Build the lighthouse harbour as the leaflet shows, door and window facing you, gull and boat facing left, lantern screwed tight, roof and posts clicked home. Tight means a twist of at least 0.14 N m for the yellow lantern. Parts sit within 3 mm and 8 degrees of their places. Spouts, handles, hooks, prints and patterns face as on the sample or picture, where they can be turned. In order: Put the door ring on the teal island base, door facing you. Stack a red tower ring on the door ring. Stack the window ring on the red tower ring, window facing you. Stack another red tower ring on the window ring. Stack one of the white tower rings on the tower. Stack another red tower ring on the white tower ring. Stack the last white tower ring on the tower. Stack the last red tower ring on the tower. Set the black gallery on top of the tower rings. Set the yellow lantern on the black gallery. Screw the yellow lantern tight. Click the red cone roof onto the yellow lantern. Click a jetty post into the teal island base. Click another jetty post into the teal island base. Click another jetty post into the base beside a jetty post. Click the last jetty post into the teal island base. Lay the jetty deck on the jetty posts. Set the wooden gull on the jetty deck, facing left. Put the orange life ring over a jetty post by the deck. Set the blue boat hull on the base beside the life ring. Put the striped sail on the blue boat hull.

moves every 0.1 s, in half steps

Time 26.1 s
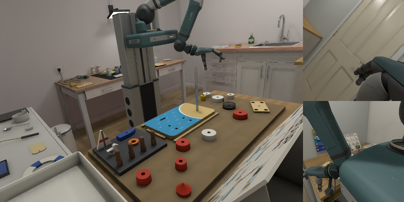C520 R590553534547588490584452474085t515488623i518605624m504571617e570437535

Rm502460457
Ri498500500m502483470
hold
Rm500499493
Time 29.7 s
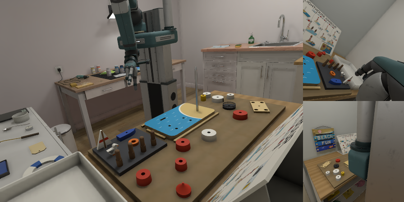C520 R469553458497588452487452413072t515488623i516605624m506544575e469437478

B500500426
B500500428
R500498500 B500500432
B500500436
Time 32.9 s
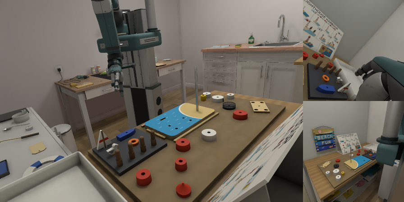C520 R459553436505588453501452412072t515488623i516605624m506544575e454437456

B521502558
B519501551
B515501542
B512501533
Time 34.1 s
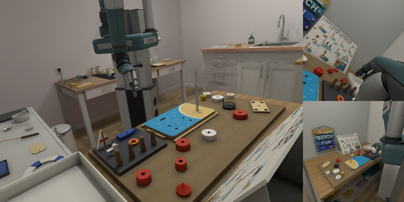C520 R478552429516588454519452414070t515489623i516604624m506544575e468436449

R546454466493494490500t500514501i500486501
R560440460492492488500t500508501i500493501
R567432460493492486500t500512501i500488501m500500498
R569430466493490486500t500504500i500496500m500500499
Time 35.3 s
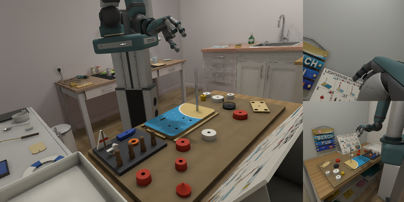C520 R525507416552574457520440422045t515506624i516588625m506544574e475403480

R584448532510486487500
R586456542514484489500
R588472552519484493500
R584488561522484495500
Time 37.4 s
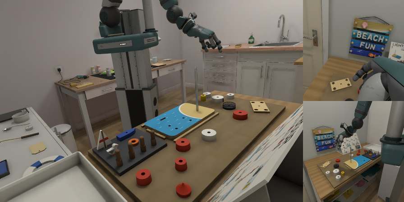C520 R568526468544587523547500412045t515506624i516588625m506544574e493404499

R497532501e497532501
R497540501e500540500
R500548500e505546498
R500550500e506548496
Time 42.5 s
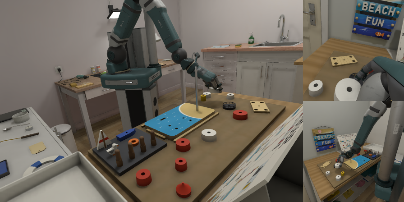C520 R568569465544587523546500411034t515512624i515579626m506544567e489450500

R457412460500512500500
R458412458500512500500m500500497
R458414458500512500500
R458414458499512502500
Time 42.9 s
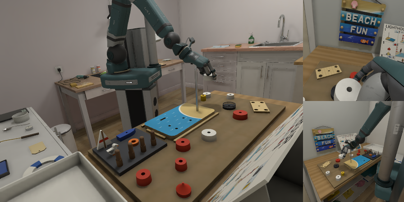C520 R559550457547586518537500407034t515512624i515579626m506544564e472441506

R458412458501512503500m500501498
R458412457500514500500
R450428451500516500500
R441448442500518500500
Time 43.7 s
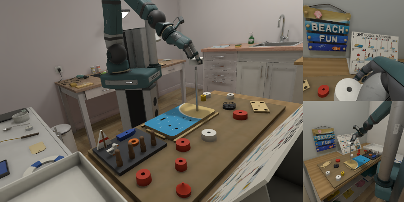C520 R541529438549587509517500401035t515512624i515579626m506545562e456437514

hold
hold
R498506499
R499512497
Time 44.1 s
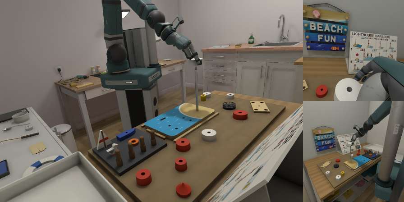C520 R540530437549587508516500401035t515512624i515579626m506545562e457437514

R498518499
R500522500
R500526500
R500532500
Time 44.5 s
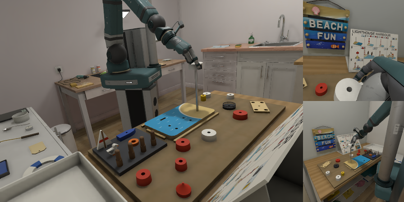C520 R540535437549587508516500401035t515512624i515579626m506545562e459437512

R500546500
R500562500
R500578500
R500588500
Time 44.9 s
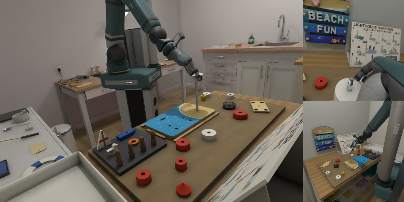C520 R540548437549587508516500401035t515512624i515579626m506545562e465440505

R500592500
R498592499
R498590499
R498588499
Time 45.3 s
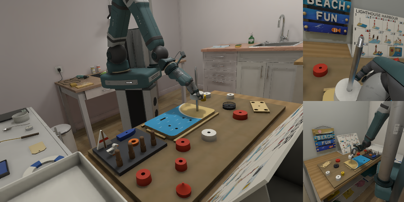C520 R540568437549587508516500401035t515512624i515579626m506545562e477447492

R498576499
R497560501
R497536501
R500516500t500511499i501490499
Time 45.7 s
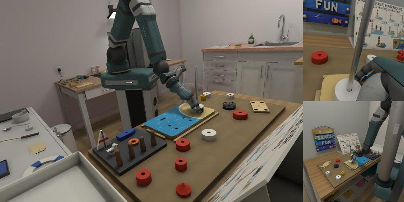C520 R540581437549587508516500401035t515512624i515579626m506545562e484455484

Rt500504500i501497500
Rt500499500i500501500
Rt500497500i500503500
Rt500495500i500505500
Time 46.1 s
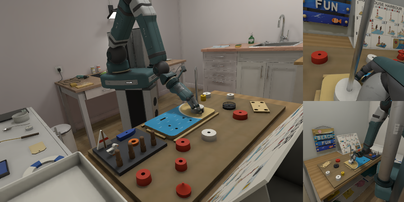C520 R540581437549587508516500401038t516510624i515581626m506545562e485455484

Rt500493500i500509500m500499505
Rt500493500i500509500m500499506
Rt499494499i499507499m500501507
Rt499498500i499505499m500500508
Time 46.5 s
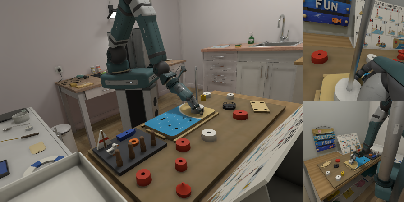C520 R540582437549587508516500401049t516503624i515590626m506544568e485455484

Rt500507500i500496500m500499505
Rt500513500i501489500m500499500
Rt500516500i501485501m500500497
Ri501488500m500500497
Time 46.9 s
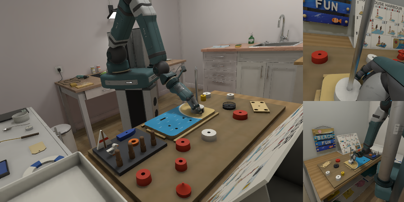C520 R540581437549587508516500401035t516513625i516581626m506544571e485455484

Rt500508499i500494499m500500497
R512494499500498500500t500506499i500496499m500500497
R520488500500496500500t500504500i500498500m500500497
R513488506t501500500i500502500
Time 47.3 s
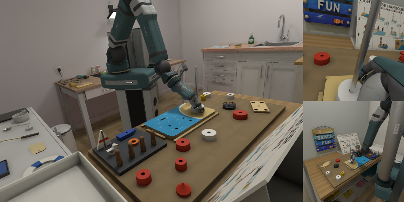C520 R542580437549587509518500402034t515513624i515580625m506544567e485455484

R501494512498498499500m500500502
R494498508t500499500m500500504
R492500503t500494500i500504500m500500506
R487500499500502500500t500493500i500505500m500500505
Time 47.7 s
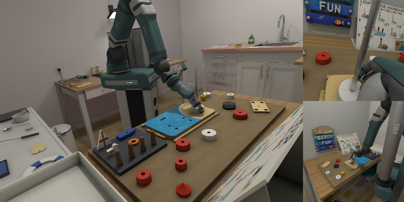C520 R541580438549587509518500402039t515510624i515586625m506543572e484454485

R481500498500504500500
R476500500500504500500i500502500
R477500503500504500500i500499500
R477500507i500499500
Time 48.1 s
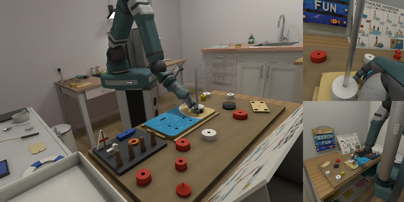C520 R536580439549587507515500401045t515506624i515588625m506543574e483453485

R478500510500502500500
R480500515
R483498518
R486498520
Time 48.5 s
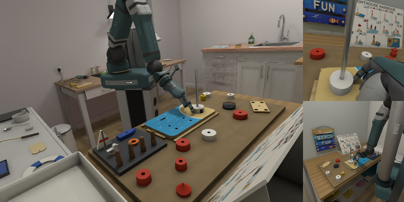C520 R532580442549587507515500401045t515506624i515588625m506543574e481452486

R488500521
R494502523500498500500
R497500525500496500500
R502500525500494500500
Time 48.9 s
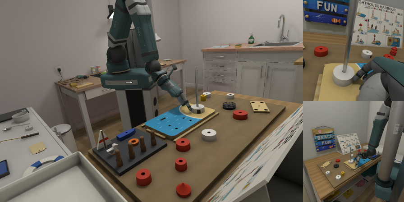C520 R531580447549587508517500401045t515506624i515588625m506543574e481451488

R506500525
R508500517500496500500
R507500510
R500500509i502501500
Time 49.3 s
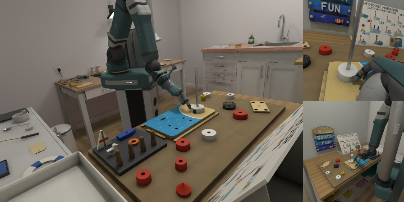C520 R531580450549587509519500402044t515506624i514586625m506543574e481451489

R494500508
R491500500500502500500
R492500490500504500500i499500500
Ri499500500
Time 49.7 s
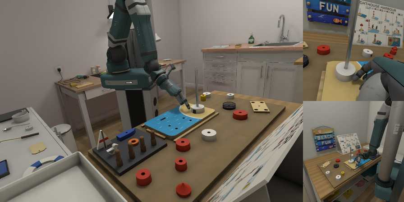C520 R529580449549587508517500401045t515506624i515587625m506543574e481451489

hold
R498500499
hold
hold
hold
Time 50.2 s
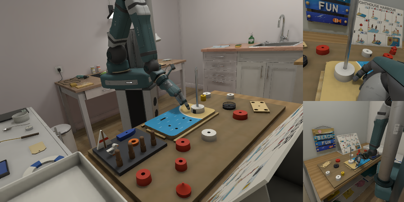C520 R529580449549587508517500401045t515506624i515587625m506543574e481451488

R500500491500502500500
R498498479500504500500
R502498472500504500500
R505498469500504500500
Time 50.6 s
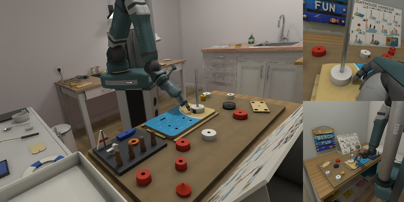C520 R530580445549587507515500401045t515506624i515587625m506543574e480451487

R512500470
R516500470500502500500
R521500474
R522500481
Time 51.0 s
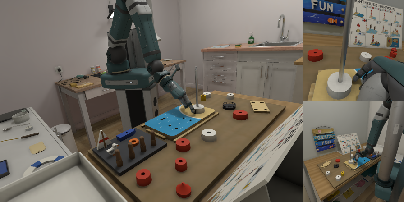C520 R533580439549587507513500401045t515506624i515587625m506543574e481452485

R518500495500498500500
R509498509500496500500
R501498512
R497500507
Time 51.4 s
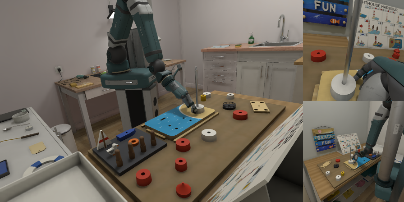C520 R535579440549587507515500401045t515506624i515589625m506543574e482453486

R490500508
R483500512
R483500518500500500500
R485500522i501498500
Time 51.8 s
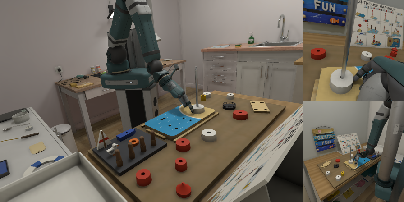C520 R532580443549587507515500401045t515506624i515588625m506543574e481452486

R490500522500498500500
R494500523i501498501
R499498526500496500500
R502500525500496500500
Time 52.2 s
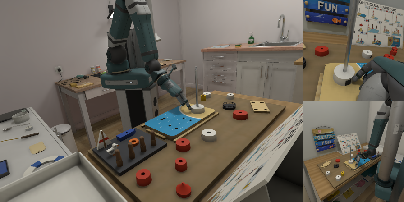C520 R530579448549587508517500401044t515506624i515587626m506543574e481451488

R505500518500496500500
R504500511
R497500507i501501500
R490500507i500502499
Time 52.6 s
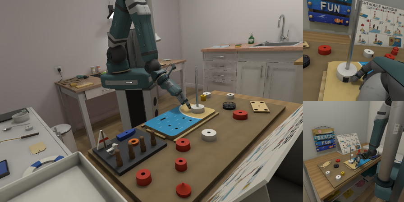C520 R530579450549587509518500402044t515506624i516586626m506543574e481450489

hold
R497500501
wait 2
R498500499
R498500499500502500500
R504500495500500500500
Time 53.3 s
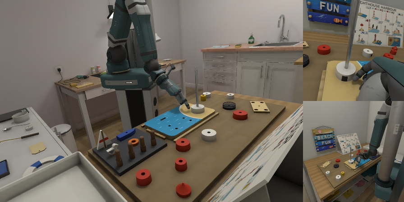C520 R529579450549587509518500402044t515506624i515587625m506543574e480450489

R511500494
R509500495
R503500495
R499500493500502500500
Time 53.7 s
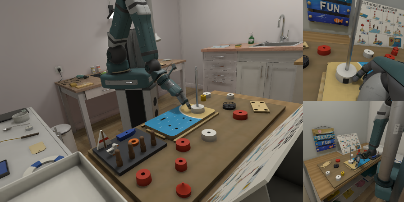C520 R531580449549587509518500402044t515506624i515586625m506543574e481451489

R499500493i500502500
R501500494
R500500496i500502501
R494500499500502500500
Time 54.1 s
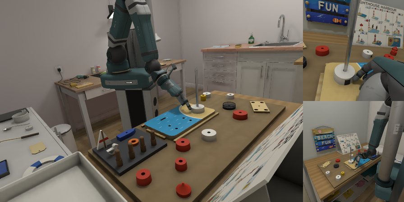C520 R530580447549587508517500401045t515506624i515588626m506543574e481451488

R488500501
R490500502500502500500i501499500
hold
Ri500499499
hold
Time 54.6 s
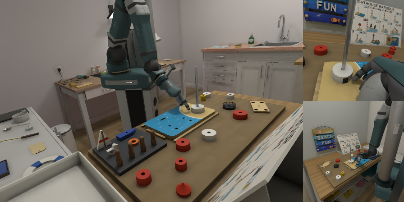C520 R529580448549587508516500401045t515506624i516588626m506543574e480451488

hold
R507500499500498500500
R514500498
R511500501500498500500
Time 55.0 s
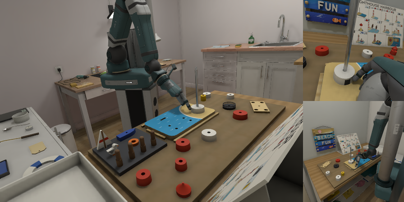C520 R531580447549587508517500401045t515506624i515587625m506543574e481451488

R505500504
R501498507
R501500507500498500500i501501501
R495500506500500500500
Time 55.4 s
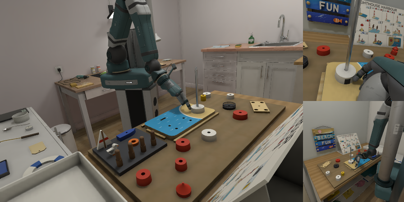C520 R530580449549587509517500402045t515506624i515588625m506543574e481451489

R489500506
R491500505
Ri500499500
hold
hold
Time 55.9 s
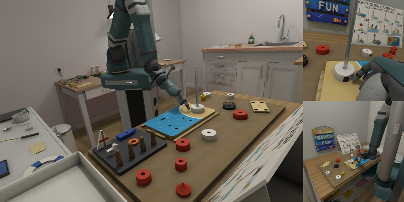C520 R529580449549587508517500401045t515506624i515588626m506543574e480450489

R495486506499496506500
R490472513497490512500i500501500
R492472518494482517500t500505500i500497500
R495482520494476522500t500501500i500499499
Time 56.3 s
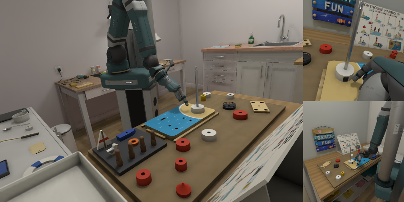C520 R527575452541590510525499403044t515507624i515587626m506543574e476446494

R500488520494474522500t500505500i500497500
R500488520493472521500t500499500i500501500
R501488518491472520500
R504490515491470520500
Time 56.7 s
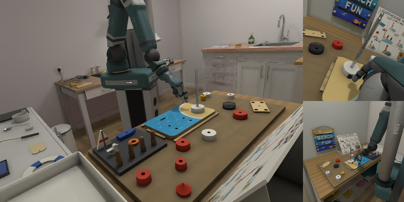C520 R526573455526596511542500409041t515509624i515586626m506543574e472443499

R511492509490470517500
R515494505490472517500
R520496500488470516500
R524498496489470515500
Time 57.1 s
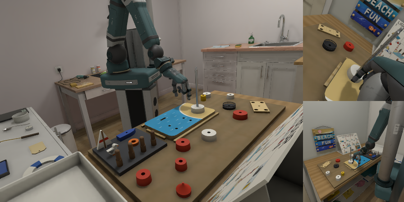C520 R529572456509599507563500422042t515508624i515586626m506543574e472443501

R529498489487470514500
R532500488487470514500
R532500488486470511500
R533500486484470510500
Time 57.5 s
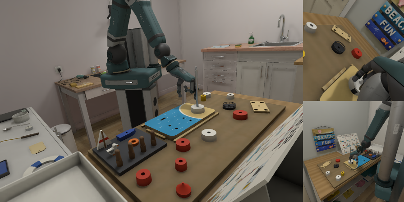C520 R535572453498600497579500439042t515508624i515586626m506543574e476444500

R532500488484470510500
R532500488482470510500
R532500488482472510500
R533500486481472507500
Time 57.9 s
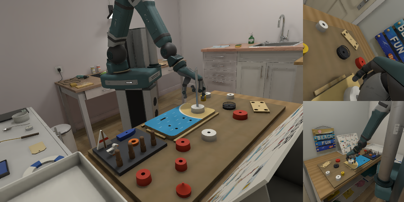C520 R540572450492599485590500456042t515508624i515586626m506543574e480446498

R533500486480472506500
R533500486480472506500
R533500486478472505500
R536502484478472505500
